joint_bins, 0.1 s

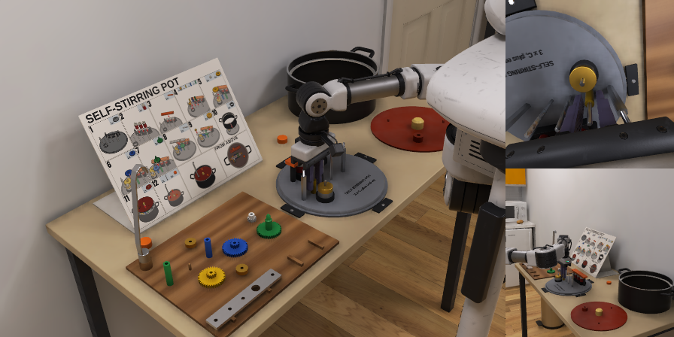R joints 58 96 -86 124 97 -90 59, 636 30 42, 0 0 -100, -13 99 0, 22. Torso joints 540. Base. Camera -193 831 835, 67 -50 -54, -63 -78 -6

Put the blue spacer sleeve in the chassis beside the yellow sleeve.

128 129 130 127 130 127 128 65 128 128 128 128
